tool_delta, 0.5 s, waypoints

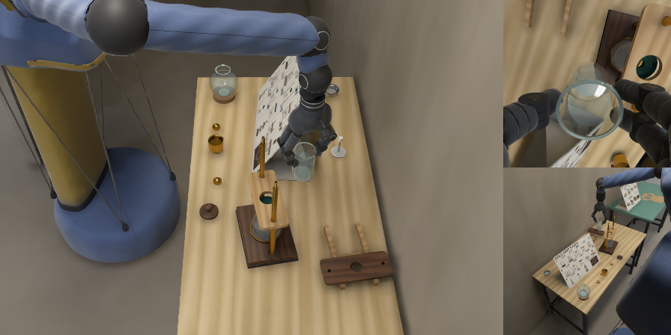R 149 1111 1015, -1 100 0, -94 -1 -34, 49, tips 0 -36 176, 15 36 178, -15 35 178. Base. Camera 1421, 0 75 66, 100 -1 0

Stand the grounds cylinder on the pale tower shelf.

R491606511499501465485t500525492i500480495m500479494 B500500500
